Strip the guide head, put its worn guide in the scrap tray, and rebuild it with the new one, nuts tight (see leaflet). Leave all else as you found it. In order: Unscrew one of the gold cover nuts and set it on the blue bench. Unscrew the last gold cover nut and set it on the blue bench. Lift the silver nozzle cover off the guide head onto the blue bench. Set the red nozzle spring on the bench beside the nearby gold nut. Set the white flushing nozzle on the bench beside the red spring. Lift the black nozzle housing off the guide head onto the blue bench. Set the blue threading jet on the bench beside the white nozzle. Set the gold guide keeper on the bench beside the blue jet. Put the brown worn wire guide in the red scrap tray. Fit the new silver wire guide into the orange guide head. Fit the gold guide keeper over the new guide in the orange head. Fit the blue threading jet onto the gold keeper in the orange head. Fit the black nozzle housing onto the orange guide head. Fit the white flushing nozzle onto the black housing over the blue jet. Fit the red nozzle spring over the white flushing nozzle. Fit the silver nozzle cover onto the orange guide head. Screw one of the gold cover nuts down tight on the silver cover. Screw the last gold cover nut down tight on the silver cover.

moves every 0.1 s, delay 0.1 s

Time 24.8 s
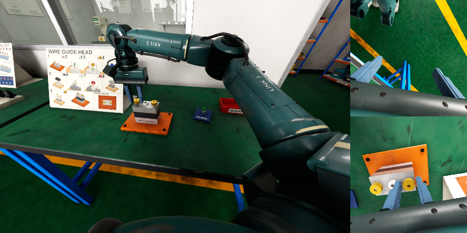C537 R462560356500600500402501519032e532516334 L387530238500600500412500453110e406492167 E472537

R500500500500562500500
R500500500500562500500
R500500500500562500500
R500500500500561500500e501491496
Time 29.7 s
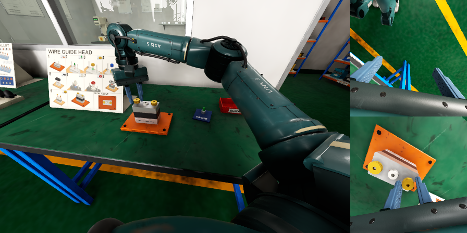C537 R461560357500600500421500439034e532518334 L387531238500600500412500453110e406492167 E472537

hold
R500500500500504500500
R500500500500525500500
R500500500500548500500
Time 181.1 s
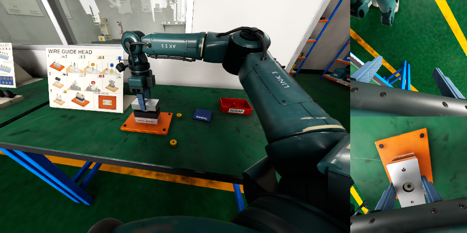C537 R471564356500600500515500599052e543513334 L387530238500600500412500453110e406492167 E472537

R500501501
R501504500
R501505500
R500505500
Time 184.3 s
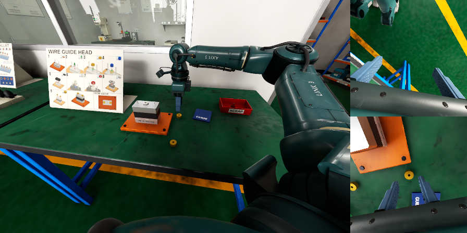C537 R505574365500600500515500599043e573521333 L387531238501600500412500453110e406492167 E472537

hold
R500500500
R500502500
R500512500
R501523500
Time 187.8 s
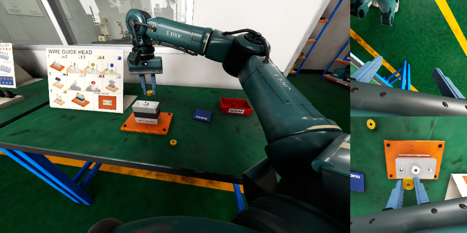C537 R474553359500600500402500480023e543516335 L387531238500600500412500453110e406492167 E472537

R478502496500455500500
R476504496501472500500
R477506495
R485508497
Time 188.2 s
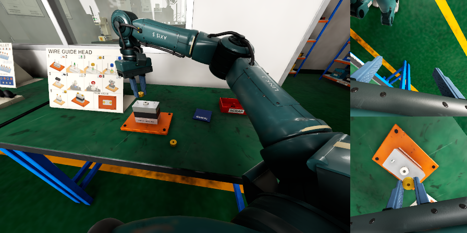C537 R465554358500600500432500427023e534516334 L387530238500600500412500453110e406492167 E472537

R494510499
R499507500
hold
hold
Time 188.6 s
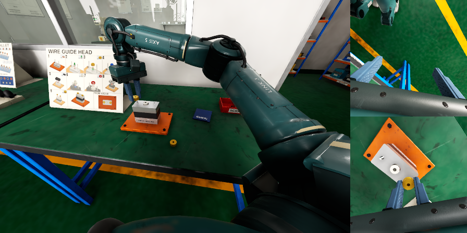C537 R461557357500600500433501426023e531518334 L387530238500600500412500453110e406492167 E472537

hold
R500500500499500500500
hold
R500501500
R500502500
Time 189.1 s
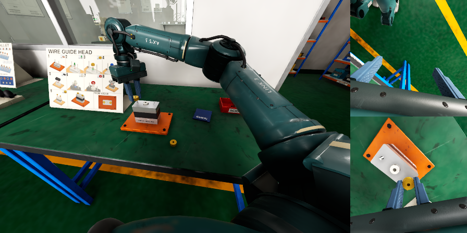C537 R461557357500600500433500426023e531518334 L387530238500600500412500453110e406492167 E472537

R500504500
R500505500
R501506500
R501508500
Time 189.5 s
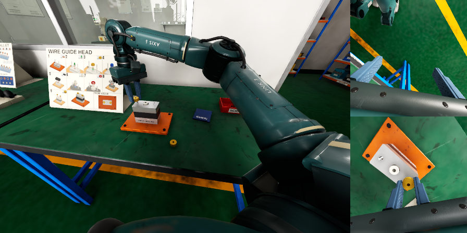C537 R461558357500600500433500426023e531519334 L387530238500600500412500453110e406492167 E472537

R500500500
hold
R500500500500500500500
hold
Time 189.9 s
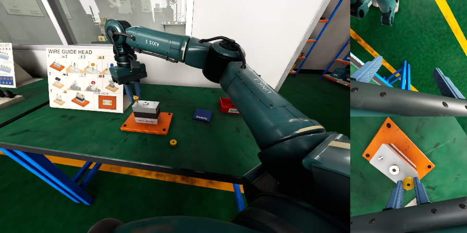C537 R461558357500600500433500426023e531519334 L387531238501600500412500453110e406492167 E472537

hold
hold
R500498501
R500497501
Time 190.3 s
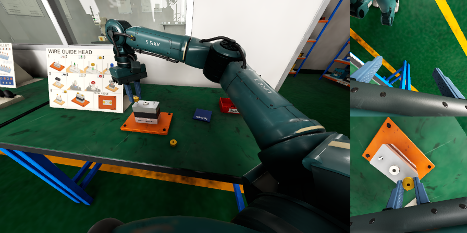C537 R461558357500600500433500426023e531519334 L387530238500600500412500453110e406492167 E472537

R500497500
hold
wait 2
R501500500
R502500501
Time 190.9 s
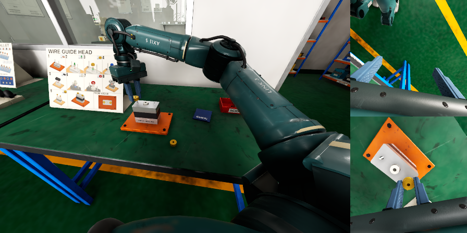C537 R461557357500600500433500426023e531518334 L387530238500600500412500453110e406492167 E472537

R502502502
R501504501
R500506500
R500506500
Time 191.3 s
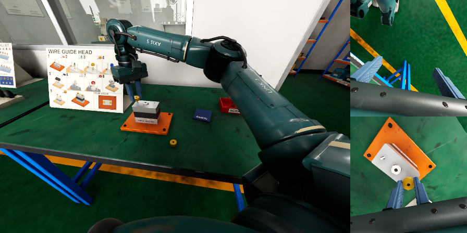C537 R462558357500600500433500426023e532519334 L387530238500600500412500453110e406492167 E472537

R500507499
R500506499
hold
R500500500
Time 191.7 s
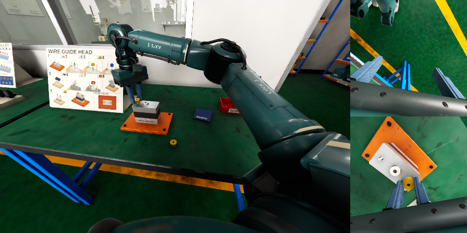C537 R462560357500600501433500426023e532520335 L387530238501600500412500453110e406492167 E472537

R500500499
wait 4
R500500499499524500500
R500500499499549500500
R500500499499561500500
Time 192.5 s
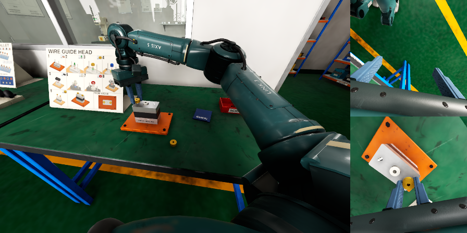C537 R462560357500600500424500435023e532520335 L387530238500600500412500453110e406492167 E472537

R500500499500562500500
R500499499500562500500
R500499499500561501500
R500499499500562501500e501492498
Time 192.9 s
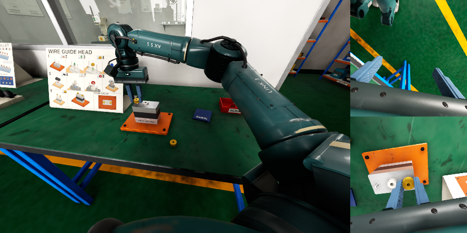C537 R462560357500600500402500518023e532518334 L387530238500600500412500453110e406492167 E472537

R499499499500562500500
R499499499500562501500
R499499499500562501500
R499499500500562501500
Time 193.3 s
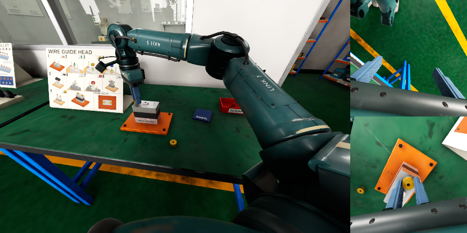C537 R462560357500600500452500588023e532516333 L387530238500600500412500453110e406492167 E472537

R499499500500562500500e500491496
R499499500500562500500
R499499500500561501500
R499499501501561500500
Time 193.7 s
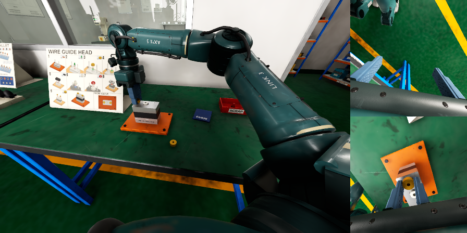C537 R462560357500600500539500592023e532513332 L387531238500600500412500453110e406492167 E472537

R499499501501562500500
R499499501501562501500
R500499501501562500500
R500499502500562500500e498489494
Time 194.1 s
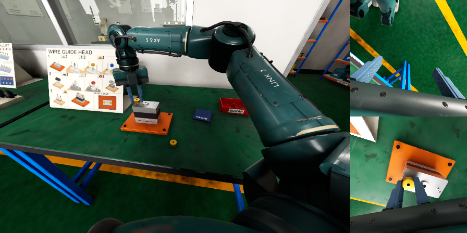C537 R462560357500600500596500528023e532510331 L387531238500600500412500453110e406492167 E472537

R500499502500562500500
R500499502501562500500
R501498502501562500500
R501498502500563500500
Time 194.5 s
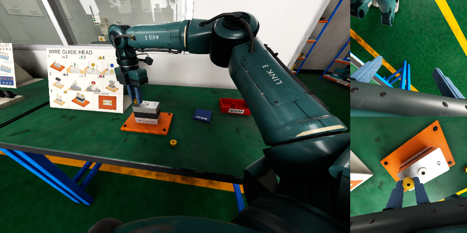C537 R461561357500600500582500443023e531506329 L387531238500600500412500453110e406492167 E472537

R501498502500558500510
R501498502501537500509
R501499501500515500500
hold
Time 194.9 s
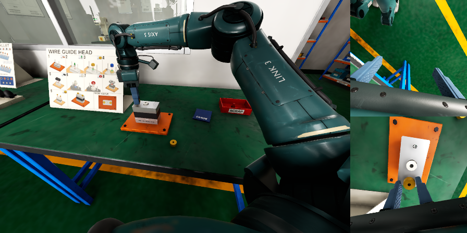C537 R461560357500600500520500402033e531503327 L387531238500600500412500453110e406492167 E472537

R500501500500496499500
R500500500500475499500
R500500499500452500500
R501500500500440500500
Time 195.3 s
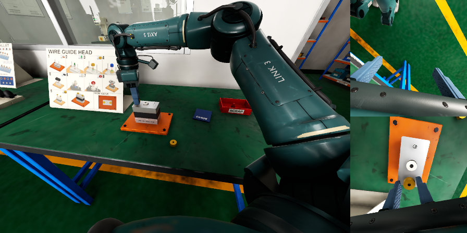C537 R461560357500600500531500405032e530504327 L387531238500600500412500453110e406492167 E472537

R500500500500438500500e502506503
R500500500500439500500
R500500500500438500500
R500500500500438500500
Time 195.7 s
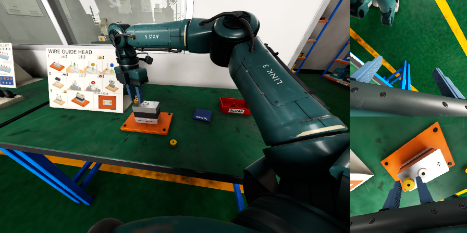C537 R462560357500600500593500463032e531507329 L387530238501600500412500453110e406492167 E472537

R500501500500438500500
R499500500500438500500
R500500499500439500500
R500500500500438500500
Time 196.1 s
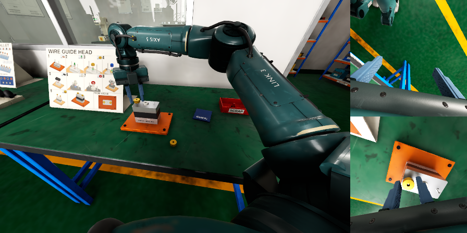C537 R462560357500600500587500549032e532511331 L387530238500600500412500453110e406492167 E472537

R500500500500438500500e501504502
R500500500500438500500
R500500499500438500500
R500501500500438500500
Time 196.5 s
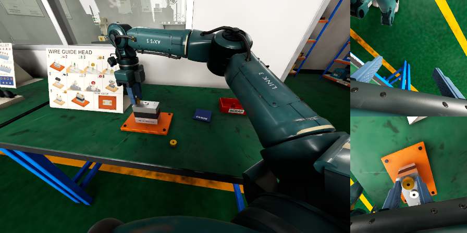C537 R462560357500600500516500599032e532513333 L387531238500600500412500453110e406492167 E472537

R500500500500438500500
R500500500500438500500
R500500500500438500500
R499500500500439500500e500502500
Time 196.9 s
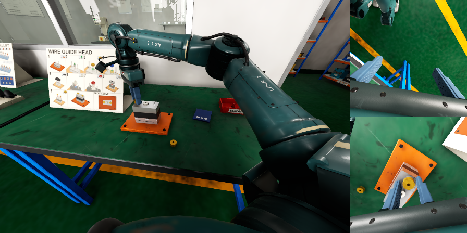C537 R462560357500600500433500574032e532517334 L387531238500600500412500453110e406492167 E472537

R499500500500438500500
R500499500500438500500
R500500500500438500500
R500500500500438500500
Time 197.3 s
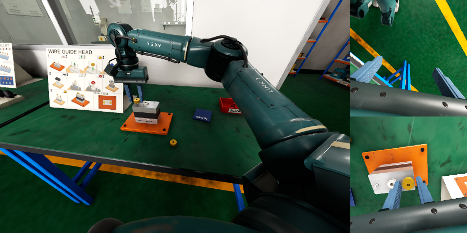C537 R462560357500600500400500505032e532518334 L387530238500600500412500453110e406492167 E472537

R500500500500443499468
R500500500500463500500
R500500499500485500500
hold
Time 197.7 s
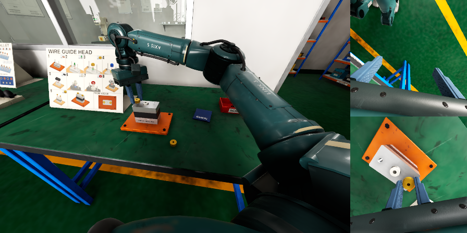C537 R462560357500600500431500427024e532520335 L387530238500600500412500453110e406492167 E472537

hold
hold
R500500500500525500500
R500500500500550500500
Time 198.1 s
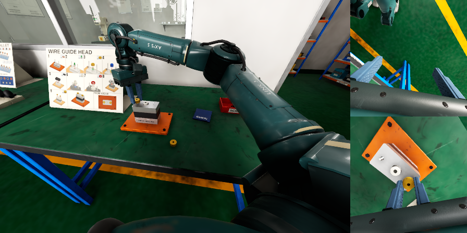C537 R462560357500600500431500427023e532520335 L387530238500600500412500453110e406492167 E472537

R500500500500561500500e500493498
R500500500500562500500
R500500500500562500500
R500500500500562500500
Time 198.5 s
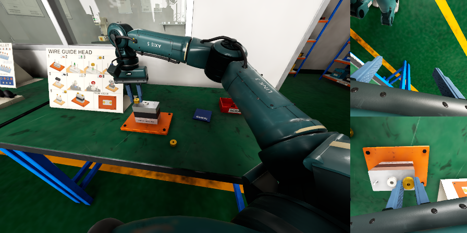C537 R462560357500600500400500506023e532518334 L387530238500600500412500453110e406492167 E472537

R500500500500562500500
R500500500500562500500e500492497
R500500500500562500500
R500500500500562500500
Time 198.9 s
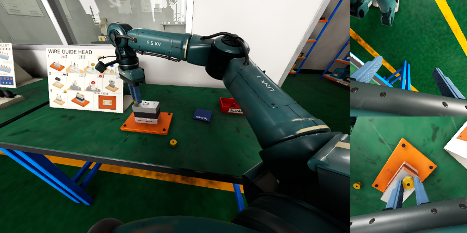C537 R462560357500600500442500582023e532516334 L387530238500600500412500453110e406492167 E472537

R500500500500562500500
R500500500500562500500
R500500500500562500500
R500500500500562500500
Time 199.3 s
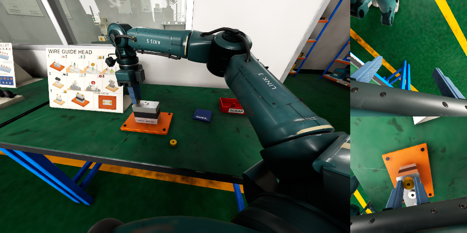C537 R462560357500600500528500596023e532514333 L387530238500600500412500453110e406492167 E472537

R500500500500562500500e500490496
R500500501500562500500
R500500501500562500500
R500500501500562500500
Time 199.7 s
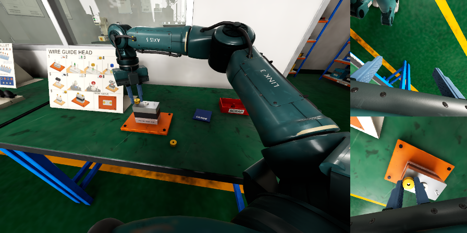C537 R462560357500600500592500538023e532511331 L387531238500600500412500453110e406492167 E472537

R500500501500562500500
R500500501501562500500
R500500501501562500500
R501500501500561500500e498489493
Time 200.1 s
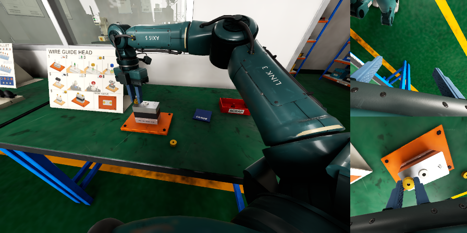C537 R461560357500600500592500461023e531508330 L387531238500600500412500453110e406492167 E472537

R501500501500562500500
R501500501500558500510
R501500501500537500509
R500500500500514500500
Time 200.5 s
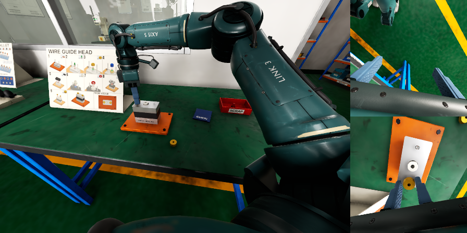C537 R462560357500600500522500403033e531504327 L387530238500600500412500453110e406492167 E472537

hold
R500499500500496500500
R500500500500475500500
R500500500500452500500
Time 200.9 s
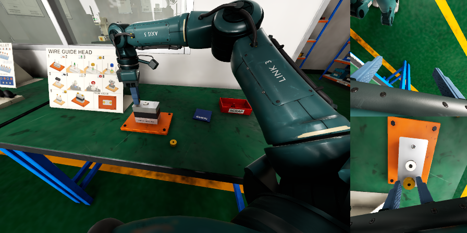C537 R462560357500600500523500403032e531503327 L387530238500600500412500453110e406492167 E472537

R500501500500440500500
R500500500500438500500
R500500500501439500500
R500500500501439500500
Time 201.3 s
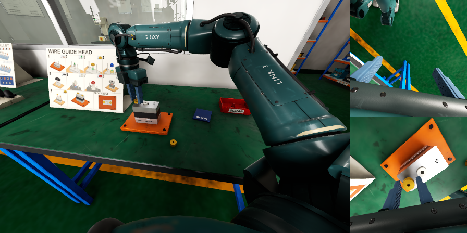C537 R462560357500600500588500453032e531507329 L387530238500600500412500453110e406492167 E472537

R500500499500438500500e500506503
R499500499500438500500
R499500500500438500500
R500501500500438500500
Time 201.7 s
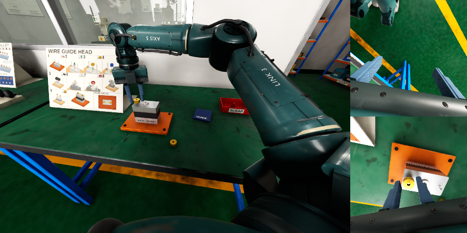C537 R461560357500600500592500539032e532510331 L387530238500600500412500453110e406492167 E472537

R500500500500438500500
R500500500500438500500
R500500500501438500500e500503502
R500500500500438500500
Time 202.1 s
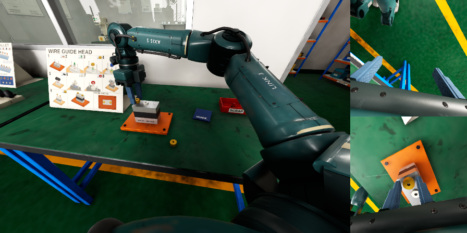C537 R461560357500600500527500596032e532514333 L387530238500600500412500453110e406492167 E472537

R500500500500438500500
R500500500500438500500
R500500500500438500500
R500500499500439500500
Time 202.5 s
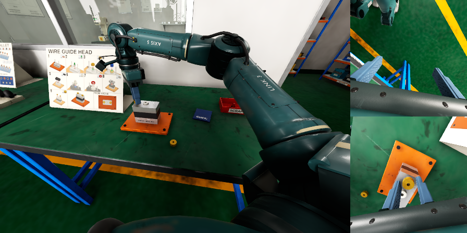C537 R462560357500600500451500587032e532516333 L387530238500600500412500453110e406492167 E472537

R500500500500438500500
R500500500500438500500e500502501
R500500500500438500500
R500500499500438500500
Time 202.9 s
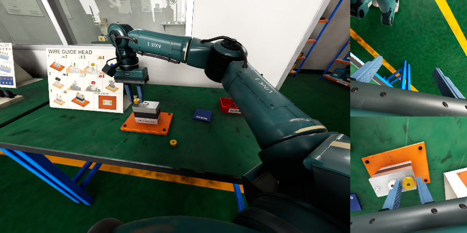C537 R462560357500600500400500505032e532518334 L387531238500600500411500453110e406492167 E472537

R500500500500439500500
R500500500500442500468
R500500500500463500500
hold
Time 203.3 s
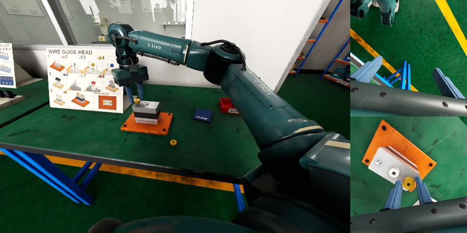C537 R462560357500600500429500429026e532520335 L387531238500600500412500453110e406492167 E472537

R499500500500498500500
hold
hold
R499500500500525500500
R499500500500550500500
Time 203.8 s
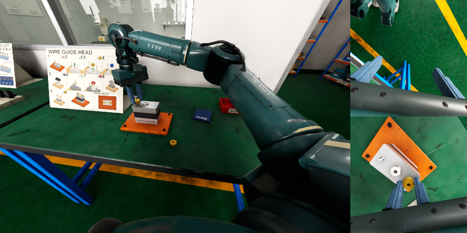C537 R462560357500600500431500428024e532521335 L387531238500600500412500453110e406492167 E472537

R499500500500561500500e501492497
R499500500500562500500
R500500500500563500500
R500500500500563500500
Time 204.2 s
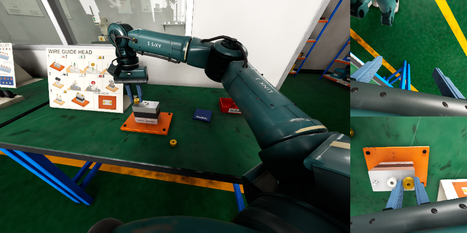C537 R462560357500600500400500506024e532518334 L387530238500600500412500453110e406492167 E472537

R500500500500562500500
R500500500500562500500
R500500500500562500500
R500500500500562500500
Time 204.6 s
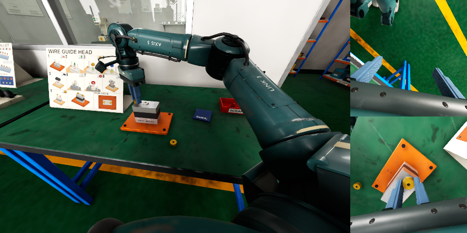C537 R462560357500600500443500582024e532516334 L387530238500600500412500453110e406492167 E472537

R500500500500562500500e499492497
R500500500500562500500
R500500500500562500500
R500500500500562500500
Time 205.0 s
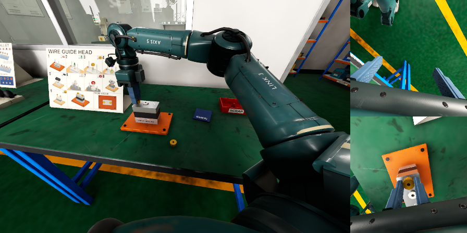C537 R462560357500600500528500596024e532514333 L387530238500600500412500453110e406492167 E472537

R501500500500562500500
R501500500500562500500e500491496
R500500500500562500500
R500500500500561501500
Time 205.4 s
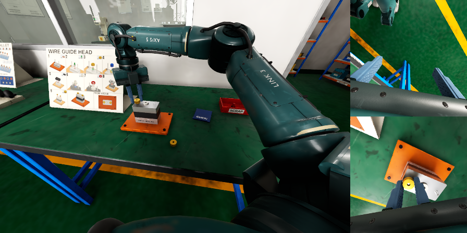C537 R462560357500600500592500538024e532511331 L387530238501600500412500453110e406492167 E472537

R500500500500562501500
R500500500500562501500
R500500500500562500500e499490494
R500500500500562500500
